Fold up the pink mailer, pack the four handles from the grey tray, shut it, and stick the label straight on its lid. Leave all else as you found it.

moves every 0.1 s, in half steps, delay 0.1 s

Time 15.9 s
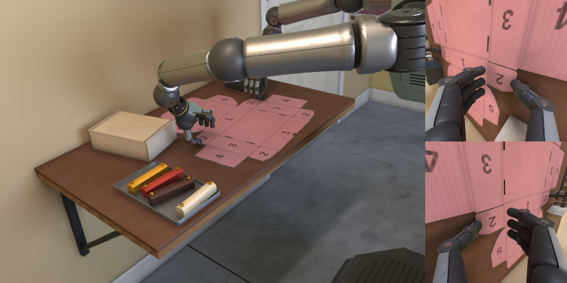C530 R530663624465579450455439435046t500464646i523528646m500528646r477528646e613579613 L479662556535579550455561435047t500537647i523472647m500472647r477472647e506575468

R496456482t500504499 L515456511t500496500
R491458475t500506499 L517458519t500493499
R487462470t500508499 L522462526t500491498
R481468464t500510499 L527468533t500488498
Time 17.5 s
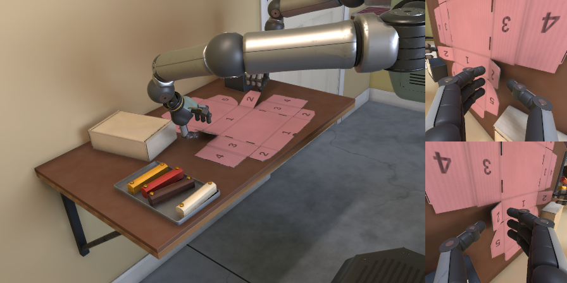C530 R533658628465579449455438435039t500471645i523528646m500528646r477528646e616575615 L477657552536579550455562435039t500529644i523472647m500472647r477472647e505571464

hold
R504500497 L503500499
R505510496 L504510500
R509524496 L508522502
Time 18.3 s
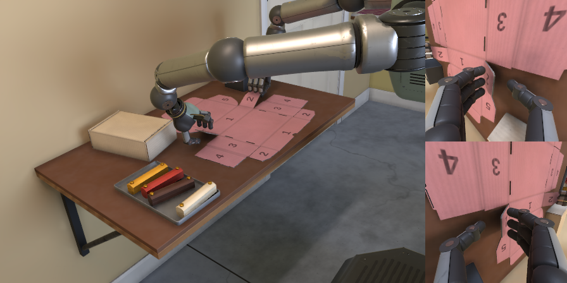C530 R535664628465579449455438435039t500471645i523528646m500528646r477528646e615579614 L478664553536579550455561435039t500529644i523472647m500472647r477472647e506575466

R475484454 L531484538
R475468454500502500500 L532470536
R474460456 L533462539502502501500
R470462451499502502500 L536462546503502499500e503484527
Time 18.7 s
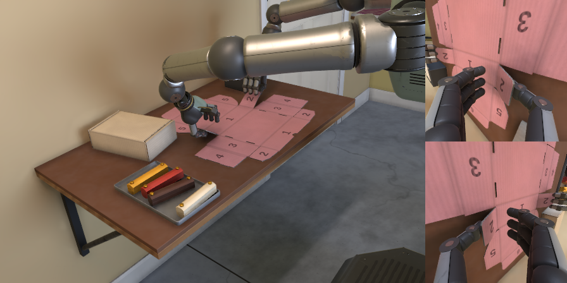C530 R529660619464579450455438436039t500471645i523528646m500528646r477528646e616579615 L484660562535579550455561435039t500529644i523472647m500472647r477472647e507575469

R468476447493502505500 L539474549507500495500e505498524
R467490445485500510500 L540490552515500490500t500500501e507520520
R469508448482500513500 L536508546518500487500
R473520455483500514500 L531520538518500487500
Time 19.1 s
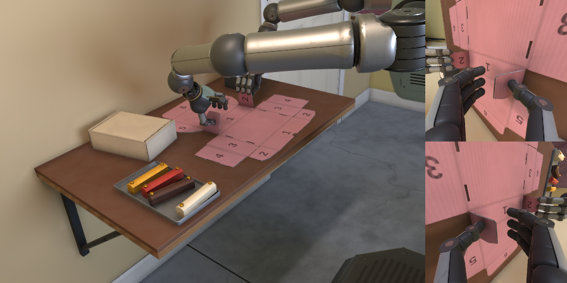C530 R521656608461573445457432440040t500470645i523528646m500528646r477528646e616579615 L492656573539573555458568440041t500531645i523472647m500472647r477472647e507574472

R481528469484500512500 L523526529516500488500
R489528478488500509500 L517528519514500492500
R494526485492500507500 L512526511510500494500
R498520492494500506500 L507520504506498497500t500499500
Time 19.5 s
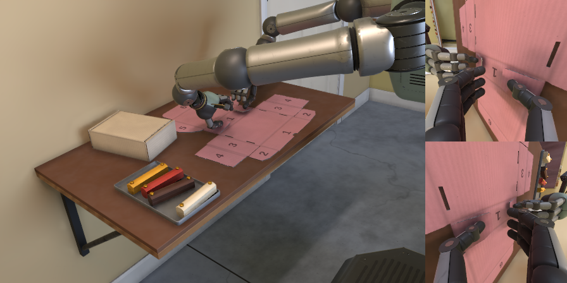C530 R517663602455564438463423448040t500471645i523528646m500528646r477528646e613587611 L496661579545564563463577448039t500529645i523472647m500472647r477472647e509583474

R501512494496500503500t500499501 L506514501504500497500t500502500
R503506495t500496501 Lt500504501
R508484502505500496500t500494502 L499486493494500503500t500507501
R514458512515500490500t500493502 L494460483485500510500t500508502
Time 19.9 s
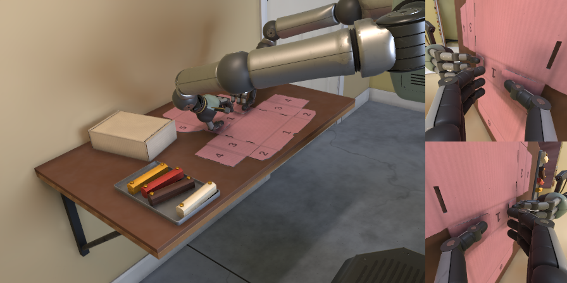C530 R517664602455562436464422449035t500475644i523528646m500528646r477528646e612589609 L496663579545562564464578450034t500524644i523472647m500472647r477472647e510586475

R523442524518500487500t500494502 L483442472482500513500t500508501
R529444530518500487500 L479444463482500513500
R536466538516500488500t500500499 L471466454484500512500t500501500
R543486547513500489500t500502499 L467488445485500510500t500498500
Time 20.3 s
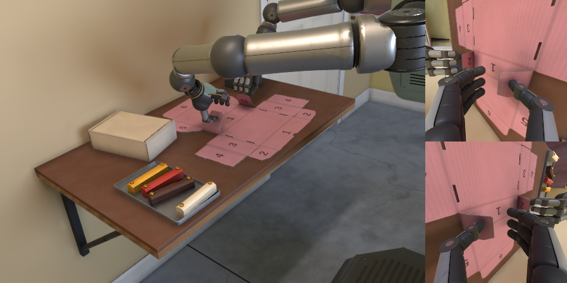C530 R521653608460574445457432440042t500468646i523528646m500528646r477528646e616580615 L492653573539574555457568440042t500532645i523472647m500472647r477472647e507575472

R555500549509500491500 L469500432489500508500
R569502548506500497500 L476500420
R561502534 L488500431497502501500
R540500518 L495498456
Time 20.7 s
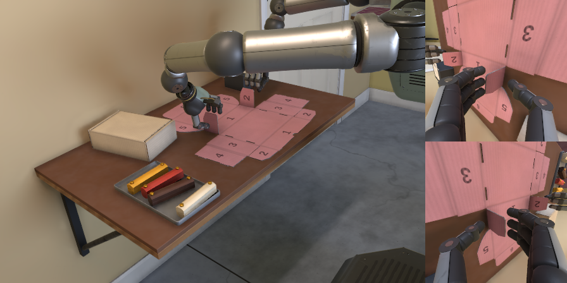C530 R533654619464579450454438436040t500470645i523528646m500528646r477528646e624576619 L486653558536578551455562436040t500530645i523472647m500472647r477472647e505570463

R518500505 L501500482
hold
hold
hold
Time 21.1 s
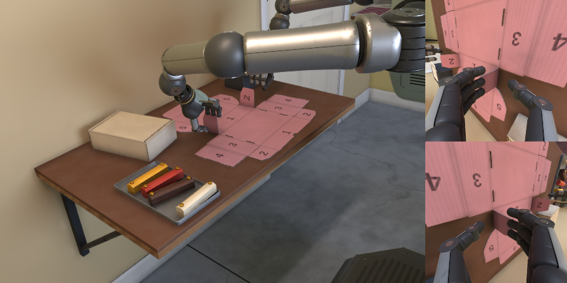C530 R536654621464579450454438436040t500470645i523528646m500528646r477528646e628576622 L485653554536579550454562436040t500530645i523472647m500472647r477472647e505570459

R541506480 L531504469
R579512462 L561512440e497504420
R596514455 L576514426e499502408
R594512454500500500500 L576514426
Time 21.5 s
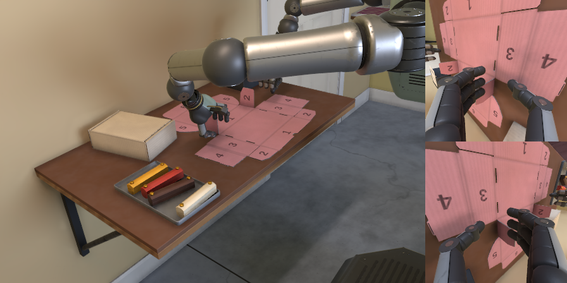C530 R547656616464579450454439436040t500470645i523528646m500528646r477528646e639579625 L493655546536579550454561436040t500530645i523472647m500472647r477472647e504570450

R592518455e594510512 L572518428
R590518454 L570518432
R589518456498500499500 L570518432
R585516458 L567518434500502500500
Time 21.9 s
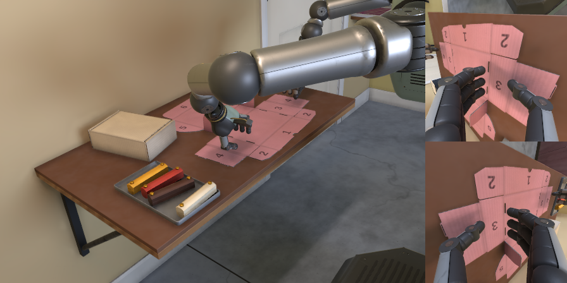C530 R567660606464579451454439436040t500470645i523528646m500528646r477528646e662581629 L509659531536579550454561436040t500530645i523472647m500472647r477472647e507571430

R570518466 L553520450
R547522474 L537522470
R523526483 L520524488
R505524491500500500500 L507522499
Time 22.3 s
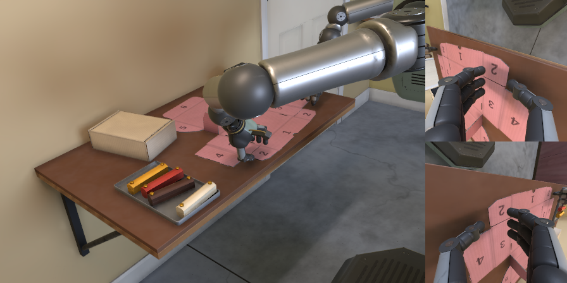C530 R580664599464579450454439436040t500470645i523528646m500528646r477528646e676583628 L520664522536579550454561436040t500530645i523472647m500472647r477472647e510574419

R500516496 L502514501
hold
Rt500496501 Lt500504501
R501504498 Lt500506502
R499504497t500495502
R496504491t500494502 L508504507t500508502
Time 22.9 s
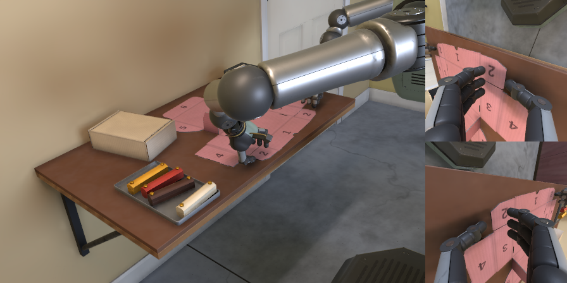C530 R580667599464579451454439436036t500474644i523528646m500528646r477528646e676584627 L519666522535579550454561436036t500525644i523472647m500472647r477472647e510575420

R492504486t500493502 L514504512
R489504482t500492502 L515504515t500509502
R489504482 L513504514t500509502
R489504482t500491502 L513506514t500509502
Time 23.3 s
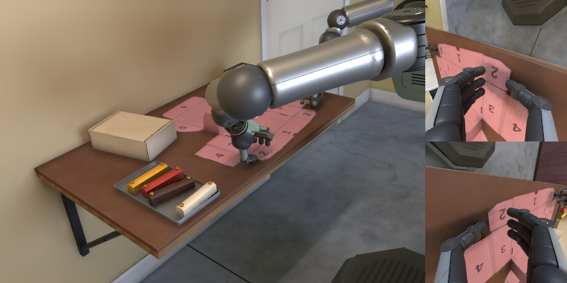C530 R578666597464579451454439436037t500473644i523528646m500528646r477528646e675584628 L521665524535579550453561436037t500527644i523472647m500472647r477472647e510575421

R491504483 L513504514t500509502e496502516
R493496487t500491502 L510496510t500510502e497496510
R496488491t500492502 L509488508t500509502e497494505
R496478491t500495502 L508480507t500506502
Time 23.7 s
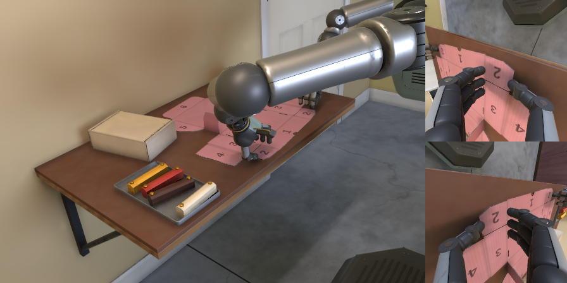C530 R577665595464580451453440435041t500469645i523528646m500528646r477528646e674584628 L522664526535580549453561436042t500531645i523472647m500472647r477472647e509574423

R496468491 L506470506t500503501
R495460488t500503500 L509460508t500497500
R493458484t500506499e494482503 L512458511t500494499
R487460482 L515460518t500493499
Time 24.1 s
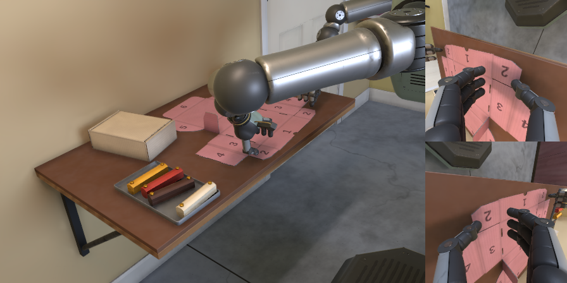C530 R576660593464579451454439436046t500464646i523528646m500528646r477528646e674583628 L524659528536579550454561436047t500537646i523472647m500472647r477472647e509573423

R483464477t500504499 L517464523t500495499
R481470473 L519470527
R480474470 L522474526
R484478475 L521478521
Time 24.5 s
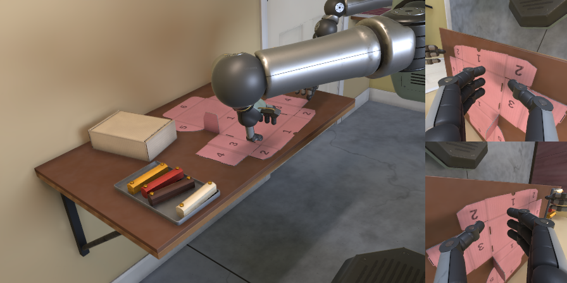C530 R572652588464579451454439436041t500469645i523528646m500528646r477528646e671580629 L527651533536579550454561436041t500531645i523472647m500472647r477472647e508570425

R493482484 L510482510
R509490508 L494490490
R525500530 L479500468
R533520544 L470520456
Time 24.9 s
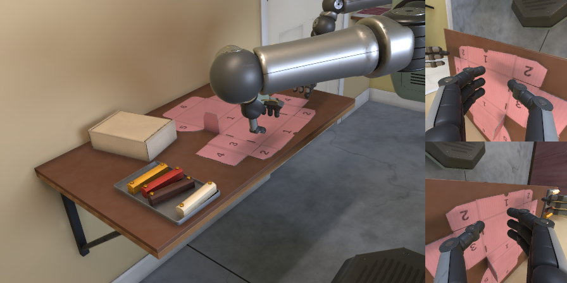C530 R570649586464579451454439436041t500470645i523528646m500528646r477528646e670580629 L529648535536579550454561436040t500530645i523472647m500472647r477472647e508569426

R536538546 L467538452
R532542541 L469542457e507508479
R525534533 L476534466e506504485
R515518518 L487518482e504504493
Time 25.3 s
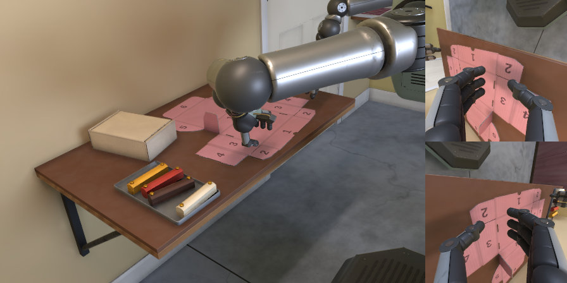C530 R577655595464579450454439436041t500470645i523528646m500528646r477528646e676581628 L522654525536579550454561436040t500530645i523472647m500472647r477472647e510571420

R506504506 L498504492e500502500
Le501496503
R501500498
hold
